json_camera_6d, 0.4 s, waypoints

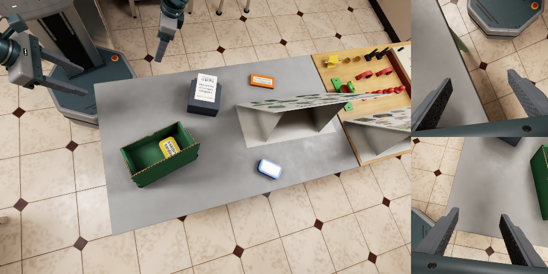R -381 -171 622, 38 12 92, 30 92 -24, 70. L -169 -330 750, -40 26 88, 2 -95 30, 95. Base. Camera 769, 14 -29 -95
{"right": {"position": [-0.381, -0.171, 0.622], "rotation": [0.876, -0.365, -0.315, 0.298, 0.924, -0.239], "gripper": 0.070}, "left": {"position": [-0.169, -0.330, 0.750], "rotation": [-0.917, -0.136, -0.375, 0.020, -0.955, 0.297], "gripper": 0.095}, "base": [0.000, 0.000, 0.000]}

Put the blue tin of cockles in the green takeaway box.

{"right": {"position": [-0.383, -0.169, 0.622], "rotation": [0.875, -0.363, -0.321, 0.296, 0.925, -0.239], "gripper": 0.070}, "left": {"position": [-0.170, -0.329, 0.749], "rotation": [-0.917, -0.135, -0.375, 0.020, -0.955, 0.295], "gripper": 0.095}, "base": [0.016, 0.029, -0.008]}
